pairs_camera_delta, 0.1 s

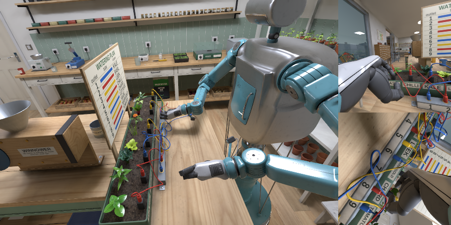R -37 3 1035, -66 -13 74, -72 42 -56, 14, tips 18 27 106, 17 68 108, 6 44 75. L 58 207 565, -60 36 71, 77 2 64, 12, tips 17 -28 106, 17 -66 108, 6 -44 74. Base. Camera 652, -7 -84 -54

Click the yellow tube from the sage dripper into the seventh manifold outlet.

R: position x=+10 y=-15 z=-23 rotation rx=+0.1 ry=+0.0 rz=+0.1 grip=-3 thumb thumb_x=+0 thumb_y=+1 thumb_z=+0 index index_x=+0 index_y=-2 index_z=+0 middle middle_x=+0 middle_y=+0 middle_z=-1 | L: position x=+0 y=+0 z=+0 grip=+1 thumb thumb_x=+0 thumb_y=+1 thumb_z=+0 index index_x=+0 index_y=+0 index_z=+0 middle middle_x=+0 middle_y=+0 middle_z=-1 | base forward=+0 left=+0 turn_left=+0.0
